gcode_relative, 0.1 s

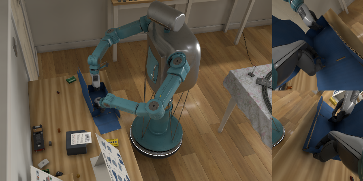R 505 -46 32, -7 -31 -95, 20 93 -31, 1, tips 10 32 123, 19 49 121, 6 46 63. L 534 159 34, 11 0 -99, -37 93 -4, 0, tips 19 -36 106, 19 -50 107, 6 -45 62. Base. Camera 744 1349 1453, -25 -66 -71, -96 29 7

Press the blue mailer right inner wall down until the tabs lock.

T1 G91 G1 X6.2 Y-10.1 Z-0.3 A0.0 B0.0 C0.0 S0.0
T2 G91 G1 X6.4 Y-11.2 Z0.0 A0.0 B0.0 C0.0 S0.6
